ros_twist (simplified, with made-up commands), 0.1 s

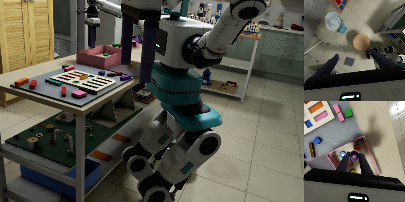R 284 -629 132, 0 1 -100, 17 -99 -1, 38. L 405 472 324, 0 0 -100, 0 -100 0, 128. Base. Camera 629 1069 508, -39 -84 -38, -92 38 10

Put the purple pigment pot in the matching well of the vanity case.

right_twist: {linear: {x: -0.068, y: -0.119, z: -0.031}, angular: {x: 0.00, y: 0.00, z: 0.00}}
right_gripper: {position: 0.034}
left_twist: {linear: {x: 0.000, y: 0.000, z: 0.000}, angular: {x: 0.00, y: 0.00, z: 0.00}}
left_gripper: {position: 0.128}
cmd_vel: {linear: {x: 0.000, y: 0.000}, angular: {z: 0.00}}
